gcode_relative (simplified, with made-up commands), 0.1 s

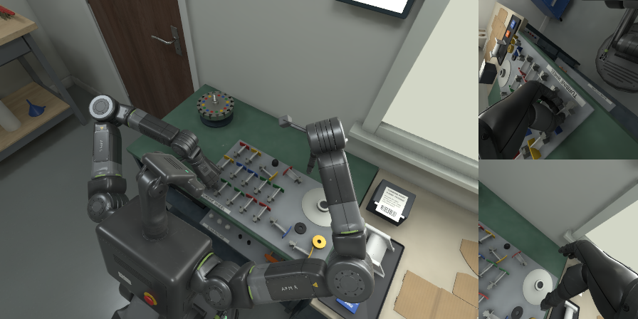R 501 -288 308, 0 0 -100, 100 0 0, 96, tips 15 -12 123, 21 106 124, 4 106 125, -13 107 122, -28 104 102. L 385 54 34, 26 20 -95, 22 94 26, 1, tips 15 -39 124, 24 -55 125, 6 -55 125, -10 -40 61, -21 -39 55. Base. Camera -22 -357 943, 50 32 -80, 53 -85 -1

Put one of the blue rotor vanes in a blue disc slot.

T2 G91 G1 X3.5 Y3.4 Z14.4 A0.3 B-0.3 C1.0 S0.0
T2 M100 (ring) 0.1 -0.9 -0.9
T2 M100 (little) -0.6 -0.1 -1.5
